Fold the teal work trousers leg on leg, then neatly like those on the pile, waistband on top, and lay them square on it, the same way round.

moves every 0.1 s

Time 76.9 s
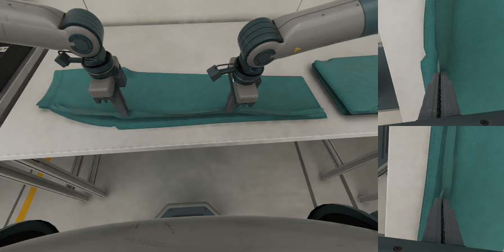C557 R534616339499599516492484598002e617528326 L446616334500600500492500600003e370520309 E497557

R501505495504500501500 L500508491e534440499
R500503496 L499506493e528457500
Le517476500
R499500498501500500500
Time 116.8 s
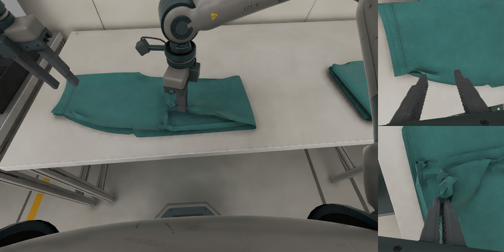C557 R494608333500600500522500597006e577519340 L409589341512599509599488506051e344525274 E497557

R489517483500483501500 L477499503
R492517487500486501500 L480499503500500502500
R494515489500488500500 L483499502
R496513491500491500500 L488499501
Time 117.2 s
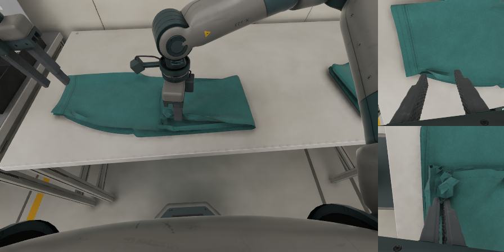C557 R491614329499600500506500600006e573523341 L402589342510599508599489505051e342527271 E497557

R497509494500493500500 L491499501
R499505497
R500502498
hold
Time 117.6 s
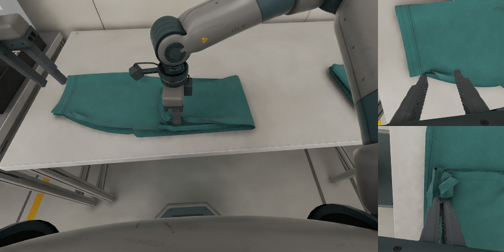C557 R490616328499600500502500600006e571525342 L400589343510599509599489506051e342527270 E497557

hold
hold
R501499498500500500512
R501499497500500500528
R501499494
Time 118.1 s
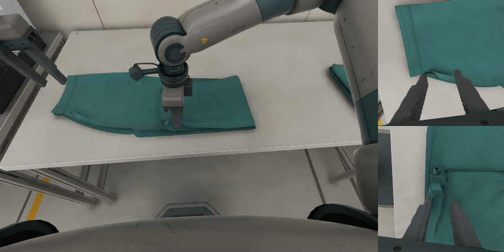C557 R490616327500600500502500600034e571525342 L400589343510599508599489506051e342527270 E497557

R501498493500500500512
R501495492
R501491493500500500504
R501485494e500489497
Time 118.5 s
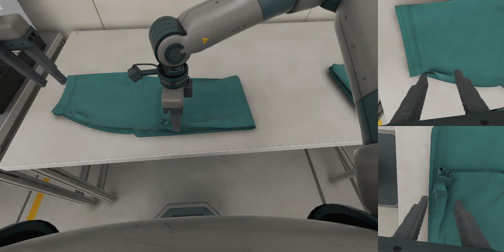C557 R490614325500600500502500600050e571524342 L400589343510599508599489506051e342527270 E497557

R501480497e501485496
R501474499
R501472501
R500477503500502500500
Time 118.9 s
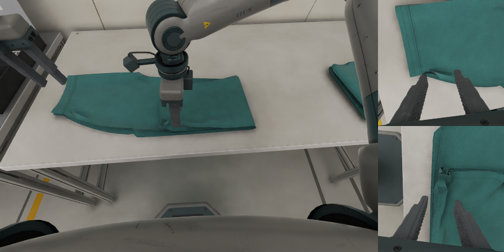C557 R490606325500600500502500600050e571518340 L400589343510599509599489506051e342527270 E497557

R500483504500504500500
R499488506500507500500
R498487508500509500500
R496485511500512500500
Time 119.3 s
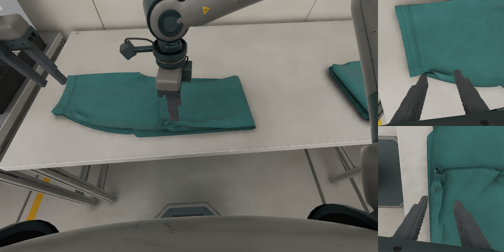C557 R490602328500600500510500600050e572516339 L400589343510599508599489506051e342527270 E497557

R495482514500515500500
R494480517500518500500
R494479520500520500500
R493480522500521500500
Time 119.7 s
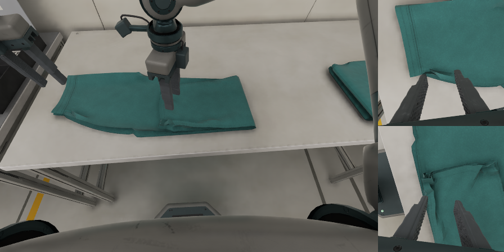C557 R487595334500600499530501595050e571512338 L400589343510599508599489506051e342527270 E497557

R493483523501521500500
R492487524501521500500
R492491525501521499500
R492493525500521498500
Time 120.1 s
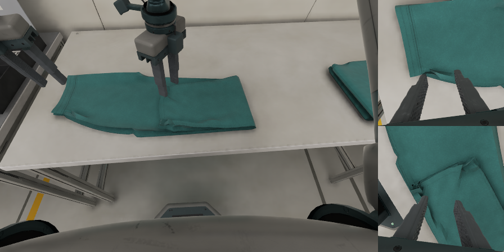C557 R484591342500600499552500585050e569510338 L400589343510599509599490506051e342527270 E497557

R492495526500521498500e483495499
R492496527500522498500
R492496527501522498500
R492497528501521497500
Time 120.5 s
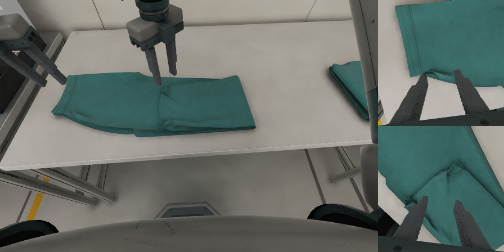C557 R482590351503600499572499570050e563508337 L400589343510599509599490506051e342527270 E497557

R492497529500521497500
R491497529500521497500
R491497530500521497500
R490498530501521497500
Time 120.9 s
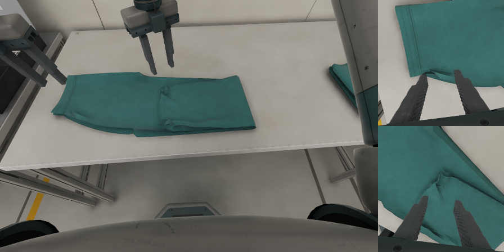C557 R478589361506600497586496551050e556509338 L400589343510599509599490506051e342527270 E497557

R490498531501521497500
R490498532501521498500
R490498533500521498500
R490498531500520498500
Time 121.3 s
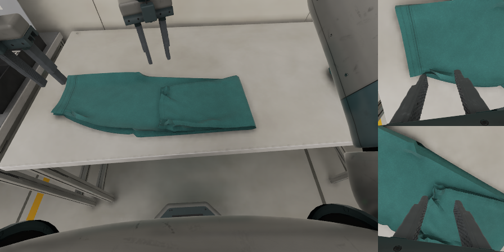C557 R475589372508600495596494528050e547511338 L401589343510599509599490506051e342527270 E497557

R491498529500518498500
R492499524501516498500
R494499520501513498500
R495499515501510498500
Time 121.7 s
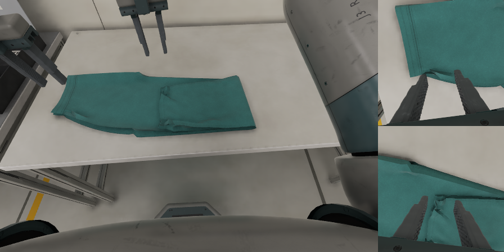C557 R472589380510599493599491510050e538515338 L401589343510599508599490506051e342527270 E497557

R497499512501507499500
hold
R501499503501502500500
hold
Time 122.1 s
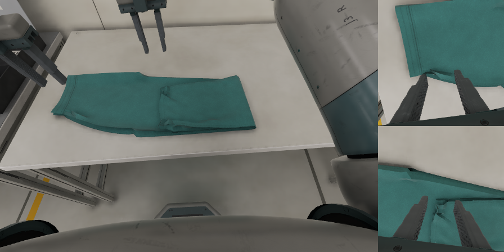C557 R471589383510599493599490505050e534517337 L401589343510599508599489506051e342527270 E497557

hold
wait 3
L502499499 B500501500
L503498499 B500502500
L505499499 B500503500
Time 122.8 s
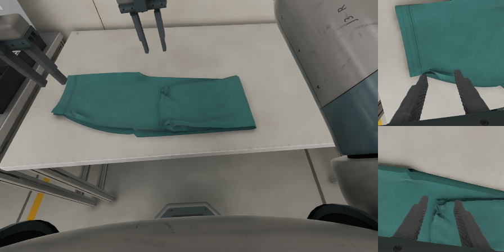C557 R471589383510599493599490505050e534517337 L401589343510599508599490506051e342527270 E497557

L506499499 B500504500
L507499499 B500505500
L508498499 B500506500
L509499499 B501507500
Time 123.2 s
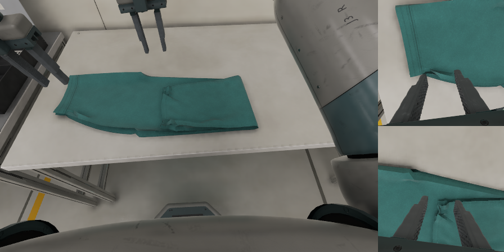C557 R471589383510599493599490505050e534517337 L403589343510599508599490506051e342527271 E497557

L510499499 B501507500
L511499499 B500508500
R501499499 L512499499 B500509500
L513498498 B500510500
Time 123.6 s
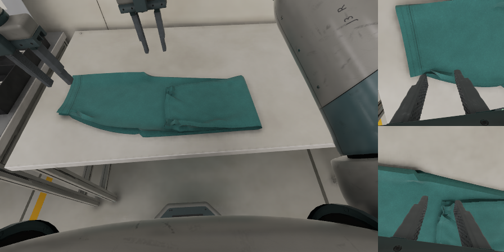C557 R471589383510599493599490505050e533517337 L406589343510599508599490506051e343526273 E497557

L513499499e506493509 B501510500
L514499500 B501511500
L516498500 B501512500
L517499499 B500513500
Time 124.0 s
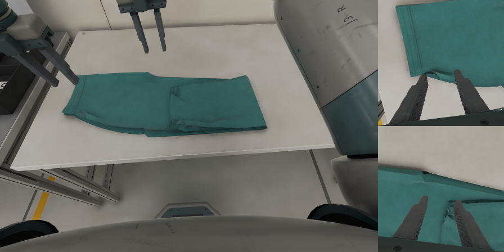C557 R471589383510599493599490505050e533517337 L410589343510599508599490506051e345524275 E497557

L517498498 B500514500
L518498498 B501514500
L519499499 B501514500
L520499500 B501515500
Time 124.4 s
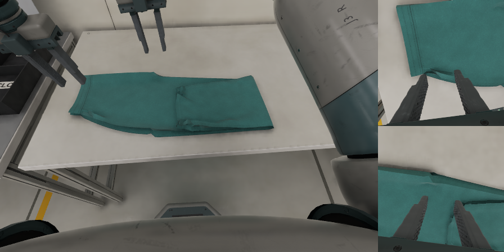C557 R471589383510599493599490505050e534517337 L416588343510599509599490506051e347522279 E497557

L520499500 B501516500
L520499499 B501516500
L520499499 B501516500
L522499499 B500517500
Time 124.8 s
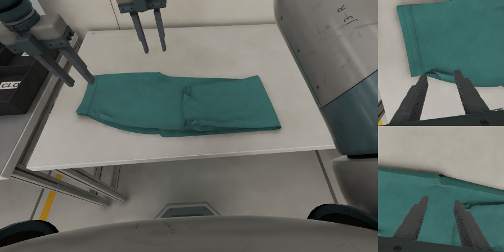C557 R471589383510599493599490505050e534517337 L422589343510599508599490506051e350521283 E497557

L523498499 B501518500
L523499499e512491515 B501518500
L523499499 B501518500
L523499499 B500518500
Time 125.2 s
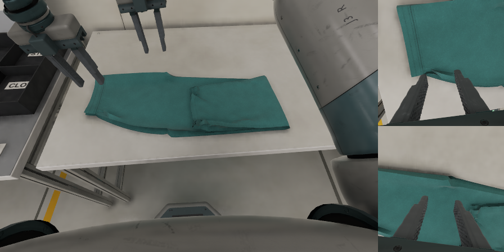C557 R471589383510599493599490505050e534517337 L429589343510599508599490506051e354518288 E497557

L524498498 B501518500
L524498498 B501518500
L524499499 B501518500
L524499500 B501519500
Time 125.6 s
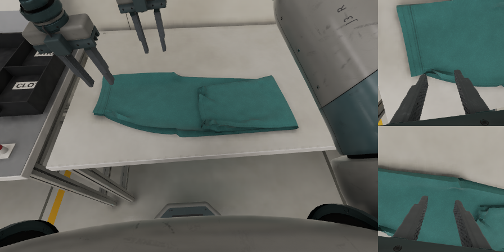C557 R471589383510599493599490505050e533517337 L437589343510599508599490506051e358516293 E497557

L524499499 B501519500
L524499499 B501519500
L524500499 B501518500
L524499499 B501518500
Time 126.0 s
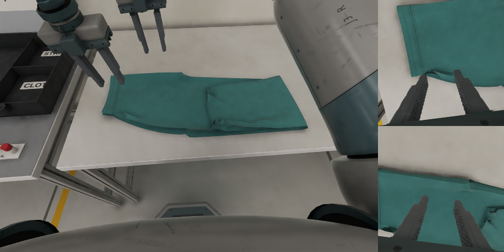C557 R471589383510599493599490505050e533517337 L444589343510599509599490506051e363514298 E497557

L524499499e518492515 B501518500
L523499499 B501518500
L523499499 B501518500
L522499499 B500517500
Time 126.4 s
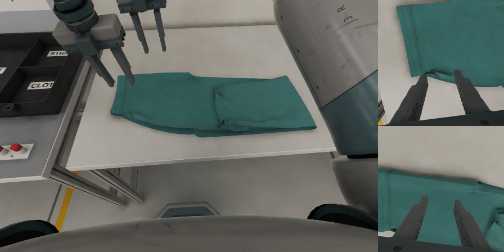C557 R471589383510599493599490505050e533517337 L452589343510599509599490506051e368511303 E497557

L522499499 B500517500
L522499498 B501517500
L522499498 B501517500
L521499499 B501516500
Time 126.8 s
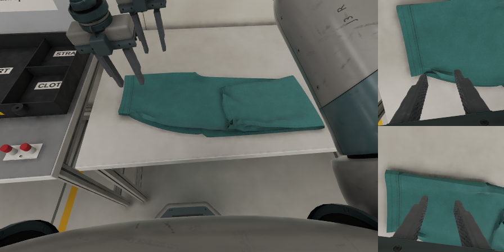C557 R471589383510599493599490505050e533517337 L458589343510599509599490506051e374509307 E497557

L520499499 B501515500
L520498499 B501514500
L519499499 B500514500
L518499499 B500514500
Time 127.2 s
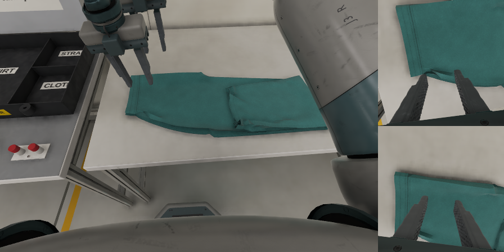C557 R471589383510599493599490505050e533517337 L465589342510599508599490506051e379508310 E497557

L517499499 B501513500
L516499499 B501512500
L516499500 B501512500
L515499499e514496507 B500511500
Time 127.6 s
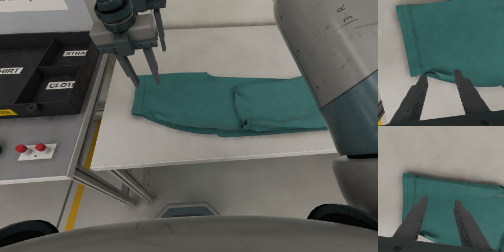C557 R471589383510599493599490505050e533517337 L470589343510599508599490506051e383508313 E497557

L514499499 B500510500
L513499499 B500509500
L513499499 B501509500
L511499499 B501508500
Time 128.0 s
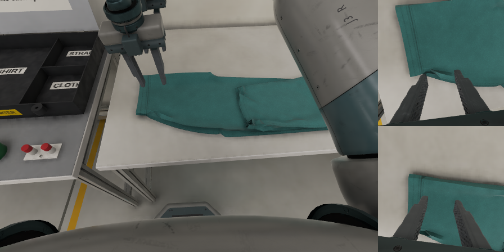C557 R471589383510599493599490505050e533517337 L474588343510599509599490506051e387506315 E497557

L509499499 B501507500
L508499499 B500506500
L508499499 B500505500
L507499499 B500505500
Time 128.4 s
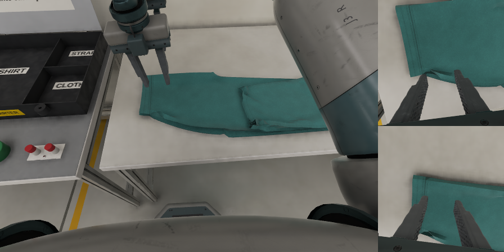C557 R471589383510599493599490505050e533517337 L477589342510599508599490506051e390506316 E497557

L506499499
L504499499 B500503500
L504499499
hold
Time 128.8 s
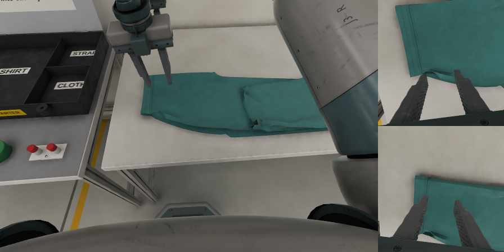C557 R471589383510599493599490505050e533517337 L478589343510599508599489506051e391505317 E497557

hold
hold
hold
hold
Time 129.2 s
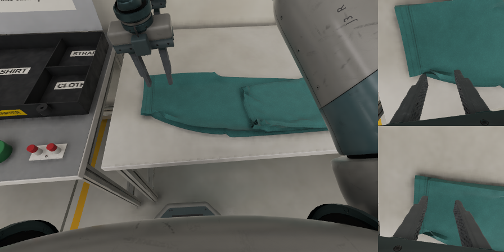C557 R471589383510599493599490505050e533517337 L478588343510599509599489506051e391505317 E497557

R499502497 L498502500
R496505496 L494505501
R492511494 L488511502500500501500
R489514492500500501500 L483515503
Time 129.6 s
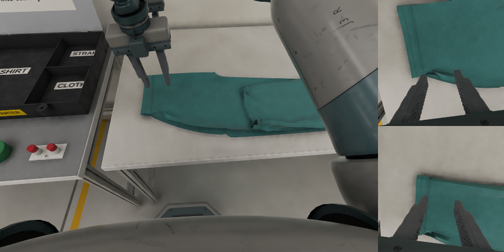C557 R469591382510599493599490506050e532518337 L476591343510599508599490505051e389507317 E497557

R487517491 L480518504
R487518490 L479519505500500501500
R487518490 L479519505
R486518490500500501500 L479519505
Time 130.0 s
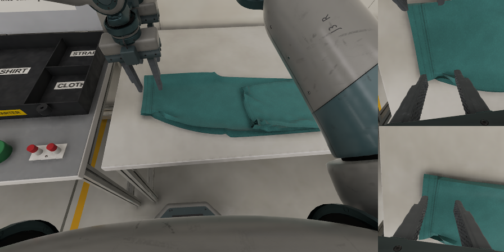C557 R464597379509599493599491505050e530521337 L469597345509599508599491505051e384511316 E497557

R486518490 L479519504500500501500
R487517490 L479518504
R489515492 L483515503
R492511494500500501500 L487511503500500501500
